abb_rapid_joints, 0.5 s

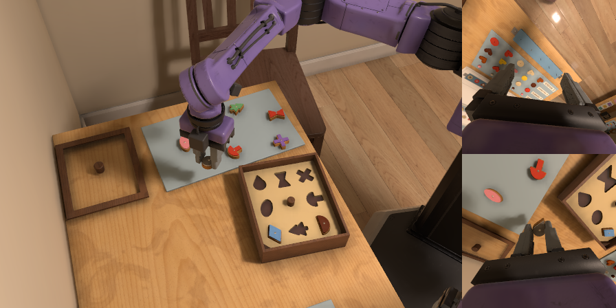R joints 105 84 77 89 -52 -112 30, 468 -532 896, 0 0 -100, -21 98 0, 26. L joints 132 -9 36 53 9 -99 64, 581 5 1028, 0 0 -100, 0 100 0, 94. Torso joints 668. Base. Camera 921 -141 1694, -49 -36 -80, -59 80 0
T_ROB_R: MoveAbsJ [104.7,83.6,77.3,88.7,-52.1,-111.9,29.5], vmax, fine, tool0;
T_ROB_R: g_MoveTo 25.8;
T_ROB_L: MoveAbsJ [131.7,-8.9,36.0,53.0,9.2,-98.8,64.4], vmax, fine, tool0;
T_ROB_L: g_MoveTo 94.0;
Set_torso [668.0];
Set_base [0.0,0.0,0.0];

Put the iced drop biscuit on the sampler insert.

T_ROB_R: MoveAbsJ [105.8,87.4,77.0,101.8,-51.6,-113.0,6.0], vmax, fine, tool0;
T_ROB_R: g_MoveTo 20.8;
T_ROB_L: MoveAbsJ [131.8,-8.9,36.0,53.1,9.2,-98.7,64.4], vmax, fine, tool0;
Set_base [0.2,0.0,0.0];
